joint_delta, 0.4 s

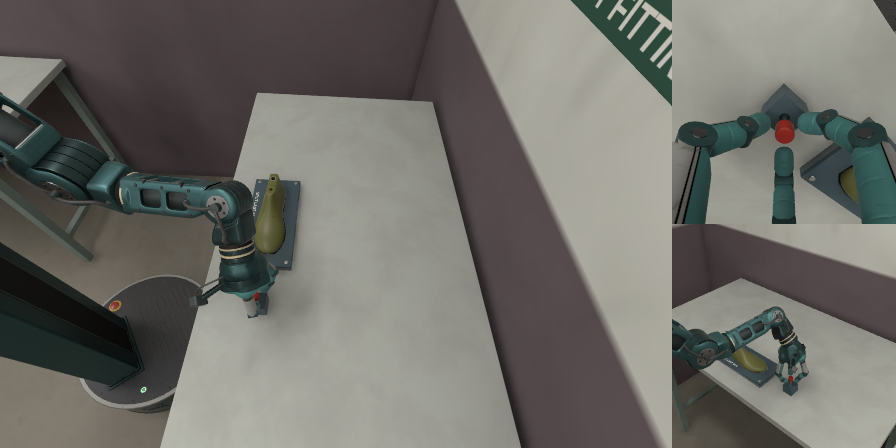R joints 45 32 63 -37 -80 -110, 389 -401 73, 0 0 -100, 39 92 0, 30, tips 0 -23 152, 20 12 152, -21 12 152. Torso joints 811. Base. Camera 358 -696 724, 36 44 -82, 81 -58 4

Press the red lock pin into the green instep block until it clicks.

R500500500500500500489t500506500i495497500m506497500
